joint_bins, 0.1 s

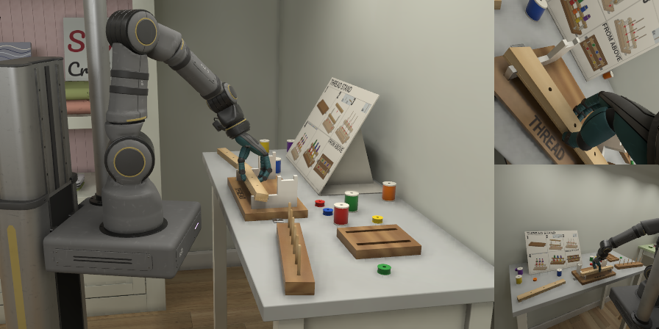R joints -17 -2 39 130 -38 44 61, 296 232 59, -10 -29 -95, 95 26 -18, 25, tips 12 21 104, 20 58 106, 5 60 104. Torso joints 495. Base. Camera 455 -1139 465, -12 96 -26, 99 12 0

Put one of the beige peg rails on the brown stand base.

128 128 128 129 124 126 131 32 128 128 128 128 128 128 128 128 128 128 128 128 128
